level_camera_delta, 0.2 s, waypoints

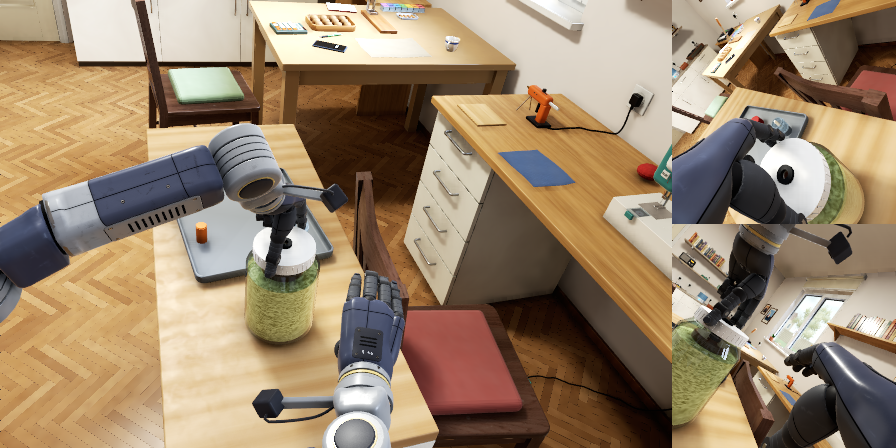R 95 557 497, 8 68 73, 7 -73 68, 96, tips 15 -12 123, 21 106 124, 4 106 125, -13 107 122, -28 104 102. L -14 531 615, 2 100 0, -27 1 -96, 96, tips 15 12 123, 24 -106 124, 6 -106 125, -10 -41 66, -21 -39 59. Base. Camera 1581, 8 62 78, 99 -12 0

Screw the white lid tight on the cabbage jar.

R500500500 L500500500499476500499t500500500i500500500m500501500l500500500
